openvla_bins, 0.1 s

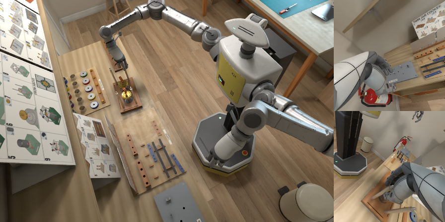R -286 -299 1415, 8 52 85, 52 71 -48, 18, tips 16 33 134, 26 67 135, 7 68 135, -11 43 71. L 197 176 820, 8 51 85, 76 -59 28, 35, tips 14 -25 134, 26 -77 136, 7 -77 135, -11 -43 71. Base. Camera 2061, -8 -51 -85

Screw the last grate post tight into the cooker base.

127 128 128 128 127 127 45 128 128 128 128 128 128 128 128 128 128 128 128 128 128 128 128 128 128 86 128 128 128 128 128 128 128 128 128 128 128 128 128 128 128
